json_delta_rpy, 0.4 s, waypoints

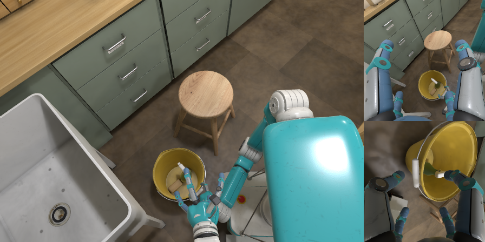R 382 -53 337, 35 -38 -86, -12 -92 36, 91, tips 0 -52 123, 52 0 123, 0 52 123, -52 0 123. L 389 -16 824, 12 -88 -47, -88 -31 35, 126, tips 0 73 123, 73 0 123, 0 -73 123, -73 0 123. Camera 384 104 1530, 8 -42 -90, -100 -3 -7

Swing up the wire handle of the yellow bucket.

{"right": {"position": {"x": 20.8, "y": -15.5, "z": -56.3}, "thumb": {"thumb_x": 0.0, "thumb_y": 0.4, "thumb_z": -0.1}, "index": {"index_x": -0.1, "index_y": 0.0, "index_z": -0.4}, "middle": {"middle_x": 0.0, "middle_y": -0.1, "middle_z": -0.4}, "ring": {"ring_x": 0.1, "ring_y": 0.0, "ring_z": -0.4}}, "left": {"position": {"x": 0.1, "y": 0.0, "z": -0.4}}}
